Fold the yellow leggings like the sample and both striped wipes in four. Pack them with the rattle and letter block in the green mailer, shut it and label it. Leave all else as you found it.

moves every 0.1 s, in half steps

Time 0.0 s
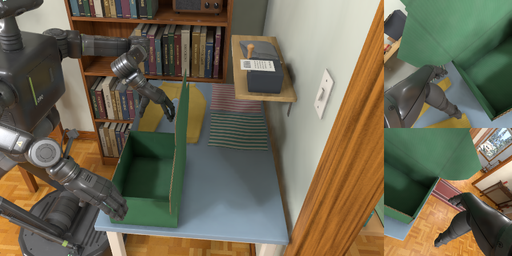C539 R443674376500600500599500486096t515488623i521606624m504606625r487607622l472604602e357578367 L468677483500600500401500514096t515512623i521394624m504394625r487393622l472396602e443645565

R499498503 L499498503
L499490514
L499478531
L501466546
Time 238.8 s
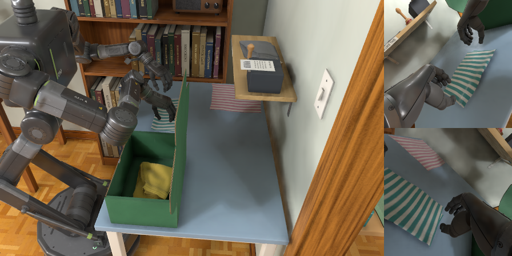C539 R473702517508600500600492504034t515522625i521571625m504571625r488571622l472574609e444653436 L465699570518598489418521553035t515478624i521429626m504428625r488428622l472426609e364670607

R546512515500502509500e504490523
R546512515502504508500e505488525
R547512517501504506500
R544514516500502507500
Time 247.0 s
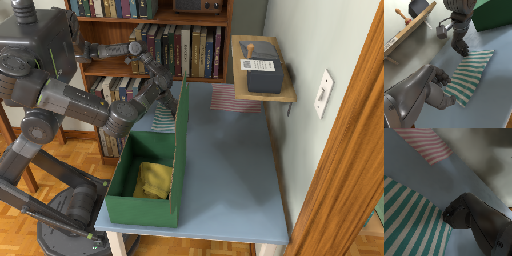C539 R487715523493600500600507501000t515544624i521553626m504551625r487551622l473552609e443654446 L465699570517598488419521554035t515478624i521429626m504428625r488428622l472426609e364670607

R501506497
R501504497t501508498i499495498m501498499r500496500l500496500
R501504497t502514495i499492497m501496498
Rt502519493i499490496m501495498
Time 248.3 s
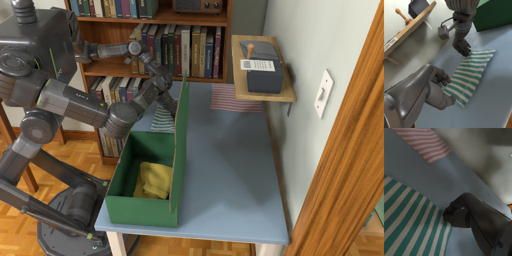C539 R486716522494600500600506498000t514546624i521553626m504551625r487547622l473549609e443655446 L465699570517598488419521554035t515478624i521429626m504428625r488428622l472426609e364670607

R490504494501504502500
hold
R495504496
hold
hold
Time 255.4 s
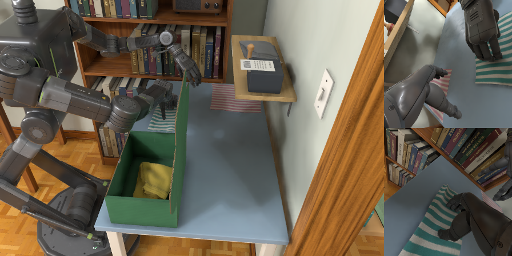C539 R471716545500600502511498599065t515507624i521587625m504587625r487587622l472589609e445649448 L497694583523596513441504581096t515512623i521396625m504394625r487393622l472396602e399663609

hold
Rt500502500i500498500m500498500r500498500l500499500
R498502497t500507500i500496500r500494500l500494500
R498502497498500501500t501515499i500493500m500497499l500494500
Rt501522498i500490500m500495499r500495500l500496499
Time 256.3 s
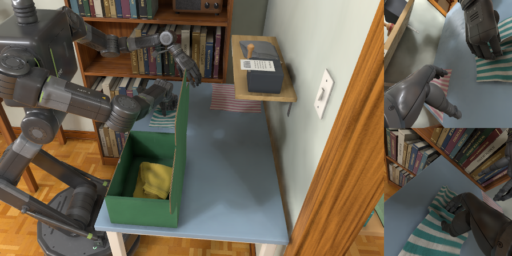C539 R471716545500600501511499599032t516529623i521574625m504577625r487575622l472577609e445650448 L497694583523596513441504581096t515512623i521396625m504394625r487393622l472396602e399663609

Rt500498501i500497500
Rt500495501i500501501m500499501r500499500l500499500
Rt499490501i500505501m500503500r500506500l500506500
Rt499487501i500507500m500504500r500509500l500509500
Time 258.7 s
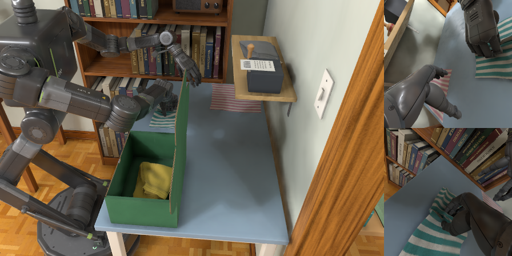C539 R471716545500600501511499599021t515531623i521566625m504569625r487566621l472568609e445649448 L497694583523596513441504581096t515512623i521396625m504394625r487393622l472396602e399663609

Rt502515496
hold
Ri500496499m500498500r500498500l500499500
Rt500506498i500495499m500498500l500498500
Rm500498500r500498500
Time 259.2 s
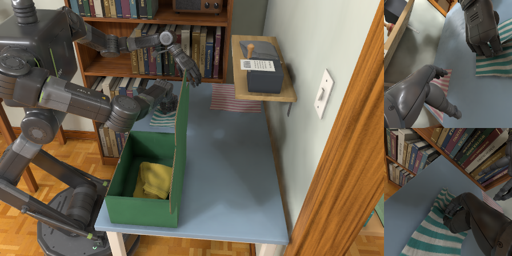C539 R471716544500600501511499599007t516542621i521561623m504565624r487563621l473565609e445650448 L497694582523596513441504581096t515512623i521396625m504394625r487393622l472396602e399663609

Rt500507498i499494499m500497500l500498500
Rr500498500
Rl500499500
Rt501507497i500494498m500497499r500498500l500498500
Rt501508497i500493498
Rm500497499
hold
Rr500499500
Rl500499500
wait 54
R499494498
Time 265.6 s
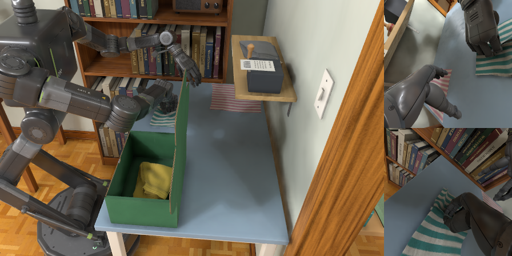C539 R471716545500600501511499599003t516543621i521560624m504563624r487559622l473560609e445649448 L497694583523596513441504581096t515512623i521396625m504394625r487393622l472396602e399663609

R499486498
R500482500
R498478501m500498500r500499500
R498470501t501506498i500494498
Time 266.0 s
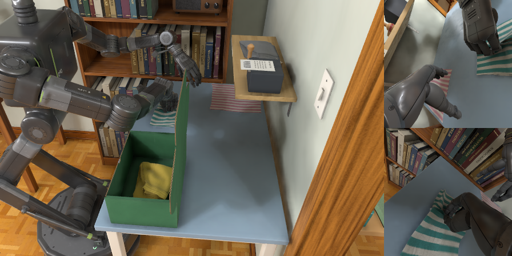C539 R471714545500600501511499599000t516545620i521559624m504561623r487559622l473560609e446648448 L497694583523596513441504581096t515512623i521396625m504394625r487393622l472396602e399663609

R497462499
R499460498t501506498i500493498m500499500r500499500l500499500
R498460497
R499460498t501507497m500499500
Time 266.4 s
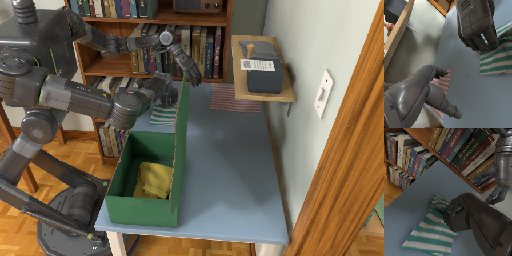C539 R471706545500600501511499599000t516545621i521559624m504559623r487557622l473559609e448645447 L497694583523596513441504581096t515512623i521396625m504394625r487393622l472396602e399663609

R499458498r500499500l500499500
R497460499i499492498m500499500
R496460498e510474497
R497460499
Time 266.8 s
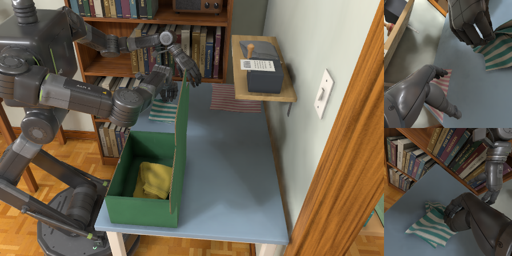C539 R471699545500600501511499599000t516545621i520558625m504558623r487557622l472558609e449641446 L497694583523596513441504581096t515512623i521396625m504394625r487393622l472396602e399663609

R499460498t501508497m500499500r500499500l500499500
R499460498
R498460497i500492497
R499460498t501508497m500499500r500499500l500499500
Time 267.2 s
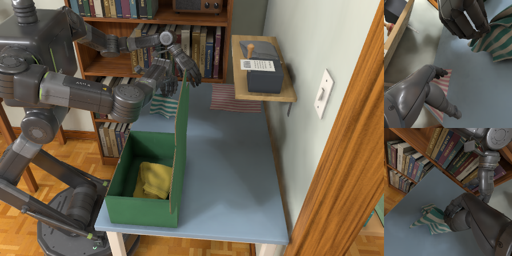C539 R471691545500600501511499599000t516546621i520558625m504557623r487556622l472558609e451637445 L497694583523596513441504581096t515512623i521396625m504394625r487393622l472396602e399662609

R499462498
R499474498t501508497
Ri500491497
Rt501508497
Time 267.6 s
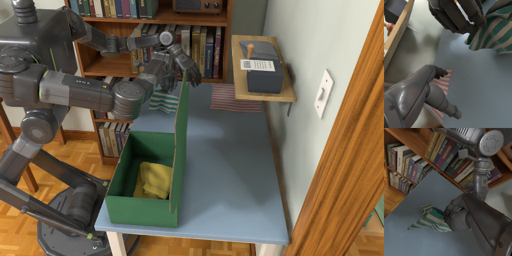C539 R471686545500600501511499599000t516546621i521558625m504556623r487555622l472557609e452635445 L497694583523596513441504581096t515512623i521396625m504394625r487393622l472396602e399662609

hold
Rt501508497m500499500r500499500l500499500
hold
Rt501508497
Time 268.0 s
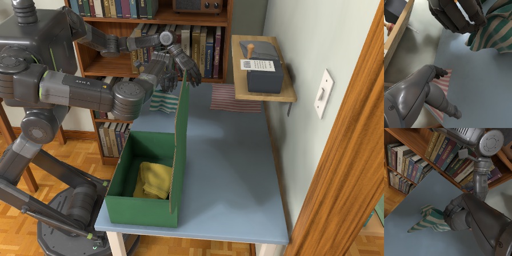C539 R471686545500600501511499599000t516547621i521558625m504556624r487554622l472556609e452635445 L497694583523596513441504581096t515512623i521396625m504394625r487393622l472396602e399662609

Ri499490497
hold
Rt501509497r500499500
Rt501509496m500499500l500499500
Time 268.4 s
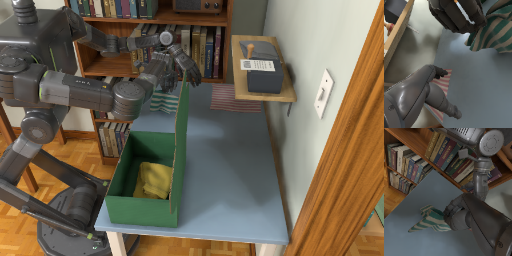C539 R471686545500600501511499599000t516546621i521558625m504556624r487554622l472556609e452635445 L497694583523596513441504581096t515512623i521396625m504394625r487393622l472396602e399662609

Rt501510496
Ri499489497r500499500
Ri499489496l500499500
Rm500498499
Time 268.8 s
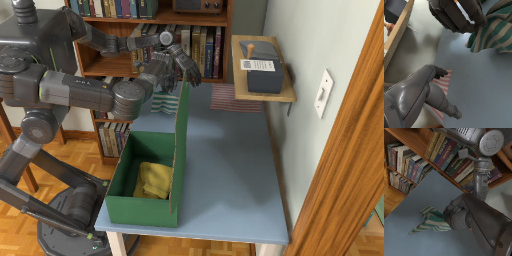C539 R471686545500600501511499599000t515547621i521557626m504555624r487553622l472555609e452635445 L497694583523596513441504581096t515512623i521396625m504394625r487393622l472396602e399662609

Ri499489496r500499500
hold
hold
hold
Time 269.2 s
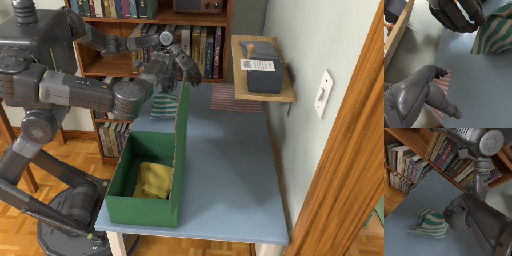C539 R471686545500600501511499599000t515548621i521557626m504555623r487552622l472554609e452635445 L497694583523596513441504581096t515512623i521396625m504394625r487393622l472396602e399662609

Rt502510496
hold
hold
Rl500499500
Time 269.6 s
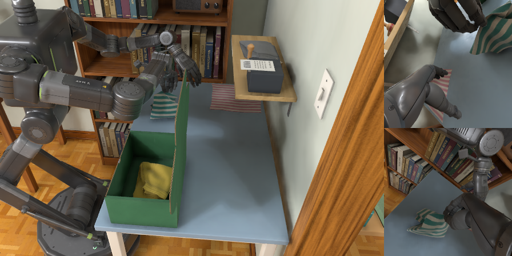C539 R471686545500600501511499599000t515548621i521557626m504555623r487552622l472554609e452635445 L497694583523596513441504581096t515512623i521396625m504394625r487393622l472396602e399662609

hold
hold
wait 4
R505498493500512500500
R512498489500522500500
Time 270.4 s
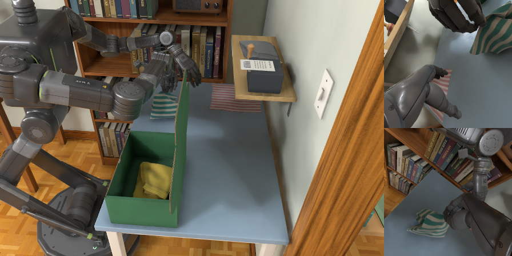C539 R471686545500600501513499599000t515548621i521557626m504555623r487552622l472553609e452635444 L497694583523596513441504581096t515512623i521396625m504394625r487393622l472396602e399662609

R517498486500530500500
R518498487500530500500
R518498487500530500500
R515498487500530500500e503492494
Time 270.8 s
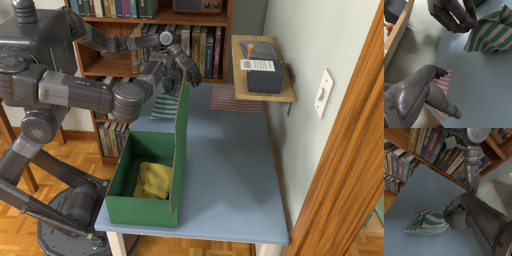C539 R475686543500600501531499595000t515548621i521558626m504555623r487552622l472553609e452634442 L497694582523596513441504581096t515512623i521396625m504394625r487393622l472396602e399662609

R517498486499530498500
R517498486499530498500
R517498486500528500500
R517498486500528500500
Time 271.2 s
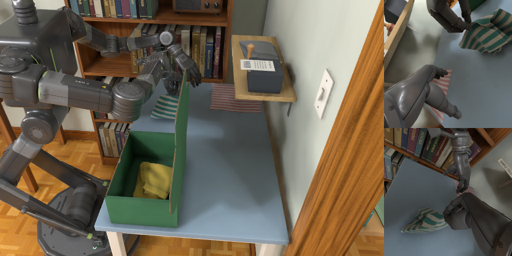C539 R479687540500600500551500586000t515548621i521558626m504555623r487552622l472553609e452633441 L497694583523596513441504581096t515512623i521396625m504394625r487393622l472396602e399663609

R518498487500530500500
R518498487500530500500
R516498488500530500500
R517498486499530498500
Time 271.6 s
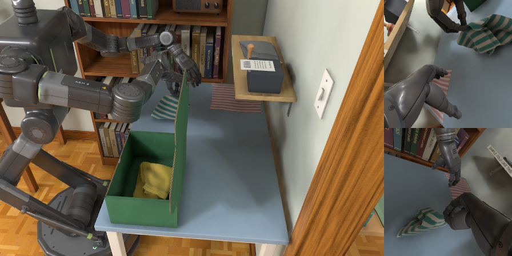C539 R483687538500600500568500574000t515548621i521558626m504555623r487552622l472553609e452634441 L497694583523596513441504581096t515512623i521396625m504394625r487393622l472396602e399663609

R515498487499530498500
R517498486500530500500
R518498487500530500500
R517500486500528500500e500496512
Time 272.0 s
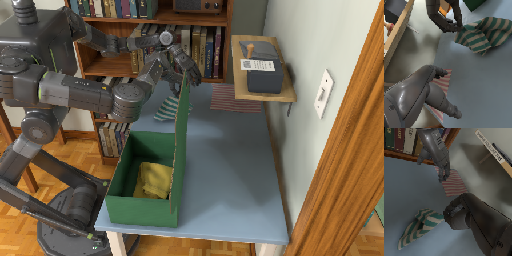C539 R486687536500600500580500560000t515548621i521557626m504555623r487552622l472553609e452635442 L497694583523596513441504581096t515512623i521396625m504394625r487393622l472396602e399663609

R517500486500528500500
R517498486499530498500
R518498487500530500500
R518498487500530500500
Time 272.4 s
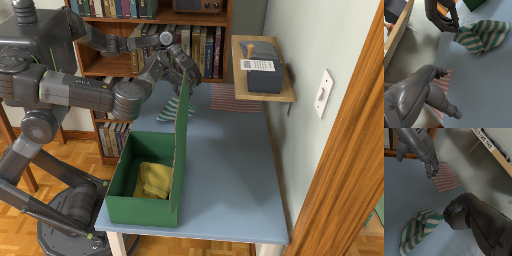C539 R490687533500600500590500543000t515548621i521557626m504555623r487552622l472553609e452635445 L497694582523596513441504581096t515512623i521396625m504394625r487393622l472396602e399662609

R517498486500530500500
R515498487499528498500
R517498486499528498500
R518498487500530500500
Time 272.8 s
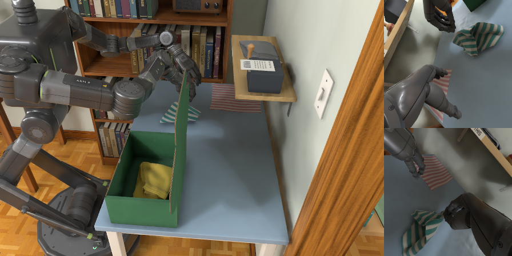C539 R494687531500600500597500524000t515549621i521555625m504555624r487552622l472553609e451635447 L497694583523596513441504581096t515512623i521396625m504394625r487393622l472396602e399662609

R517498486500530500500
R515498487500528500500t500492503i500498500m500501501r500498500l500497500
R510498490500518500500t501495504i500495500m500498502r500495500l500496500
R504498495500508500500t501495503r500499500l501500500
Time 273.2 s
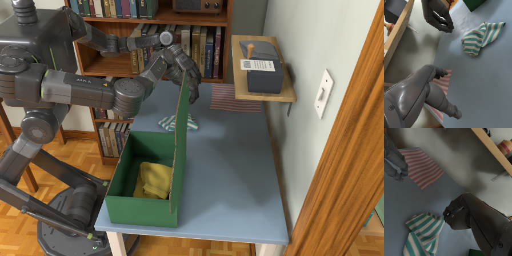C539 R498687528500600500600500504000t514544623i521555626m504555625r487550622l472551609e451636450 L497694583523596513441504581096t515512623i521396625m504394625r487393622l472396602e399662609

Rm500496500r500501500
Rt501503499i500496499m500499500
Rt501505498i500496498m500500499l500501500
hold
